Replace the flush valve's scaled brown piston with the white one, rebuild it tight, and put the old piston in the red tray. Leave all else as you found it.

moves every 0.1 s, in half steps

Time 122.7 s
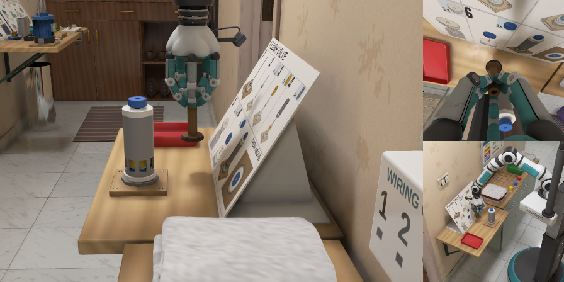C520 R489564499500600500441500420014t500487647i513496646m509513647r491514648l486496646e428422475

R480496607500498500500
R474498606
R468500604
R463504601
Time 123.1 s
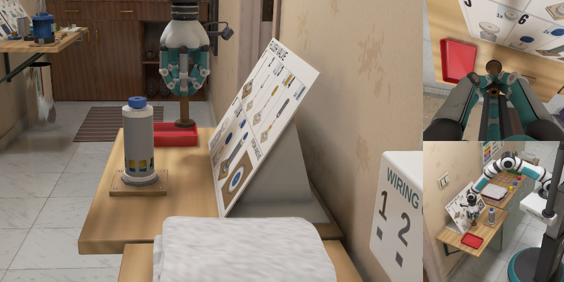C520 R483565522500600499441499419014t500487647i513496646m509513647r491514648l486496646e425425487

R457508600
R451510597
R451514590503498499500t500516490l519509486
R454520577
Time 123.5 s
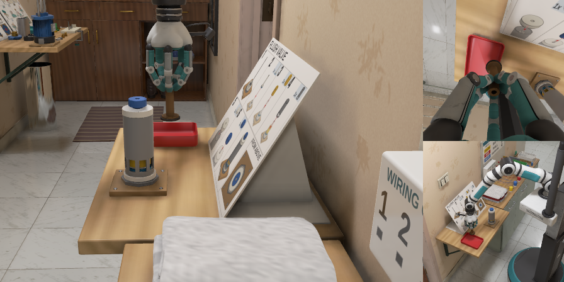C520 R473568543500600500442500419014t500487647i513496646m509513647r491514648l486496646e420429499

R465522554
R477522531
R488512512
hold
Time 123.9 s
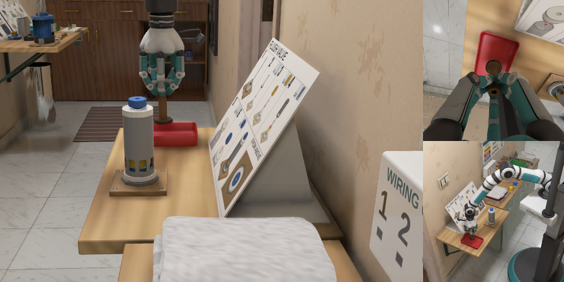C520 R470572549500600500442500419014t500488646i513496646m509514647r491514648l486496646e418433504

hold
hold
R498514499t500516491i480509486r514477483l519508487
R498530499
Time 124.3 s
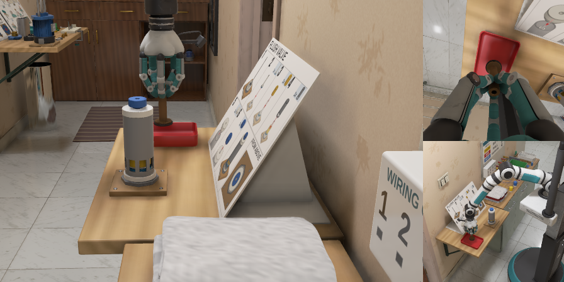C520 R469574549500600500442500419014t500487647i513496646m509514647r491514648l486496646e418434504

R498542499
R498542499
R497534498
R498518499
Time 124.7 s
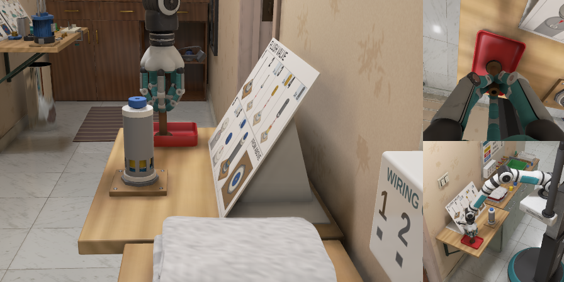C520 R470583549500600500442500419014t500487647i513496646m509514647r491514648l486496646e420441506

R497508498
hold
hold
R498500499500498500500t500508495i490505494m493490493r508488492l510505494
R498500499500496500500t500501500i499500500m500499500r500499500l501500500
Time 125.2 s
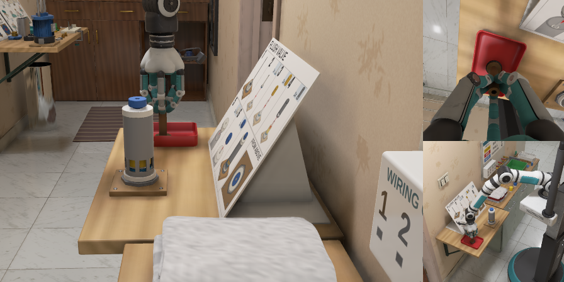C520 R470583549500600500442500419014t500487647i513496646m509514647r491514648l486496646e420442506

R498498496500494500500t500499500i501500500m500501500r500501500l499500500
R498498496500494500500
R497500498500494500500t500499499i500500499m500500499r500500499l500500499
Ri501500499m501500499r500500499l499500499
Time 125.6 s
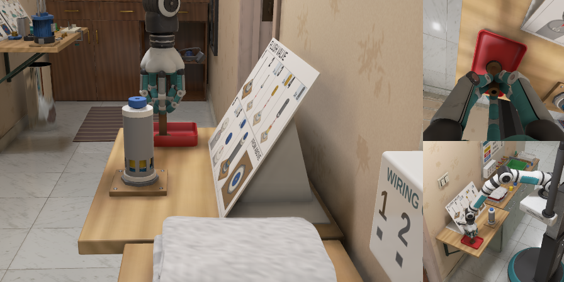C520 R470583549500600500445500416018t500486647i515496647m510515647r490515648l484495646e420442506

R497498498500496500500t500495499i505498499m503503499r497503499l496499499
R498494499500494500500t500489500i509497500m506507500r495506499l491497500
R498478499t500488500i511496500m507509500r494508499l488496501
R498456499t500489500i511496501m507509500r494508500l488496501
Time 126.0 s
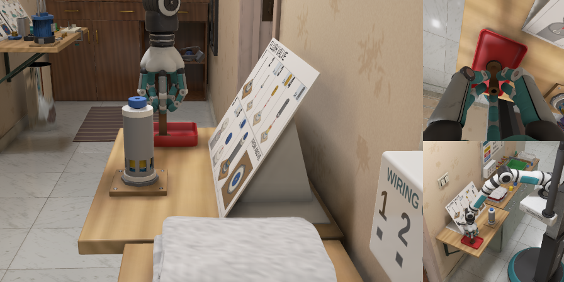C520 R470582549500600500449500414034t500476647i523493646m515521646r486520646l477493646e420441506

R497428498t500490500i511496501m506509500r494508500l489496501
R498408499t500491500i509497500m505507500r495507500l491497500
R498402499i505498500l495498500
R499410497m501501500l498500500
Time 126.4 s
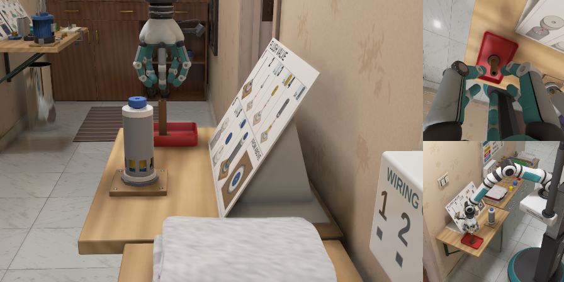C520 R469564549500600500449501414055t500465646i533489646m521530646r480528646l466489646e416428502

R499430497
R498454499
R498476499
hold
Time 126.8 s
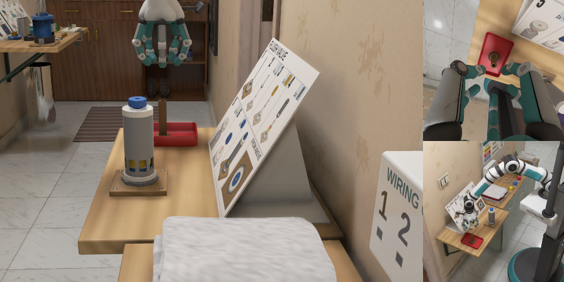C520 R470553549500600500449500414057t500464646i534489646m521529646r479529646l465489646e413421500

R497498498
hold
hold
hold
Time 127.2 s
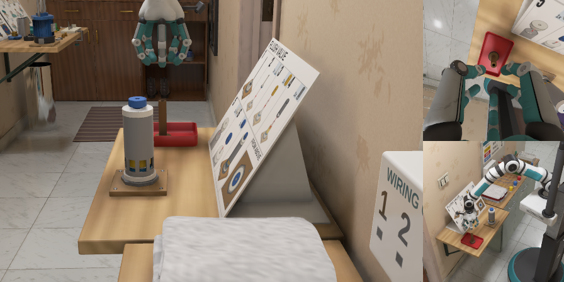C520 R469553549500600500449500414057t500464646i534489646m521529646r479529646l465489646e413421500

hold
hold
hold
hold
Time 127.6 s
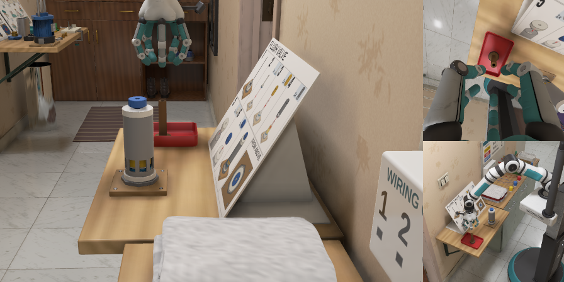C520 R469553549500600500449500414057t500464646i534489646m521529646r479529646l465489646e413421500

done
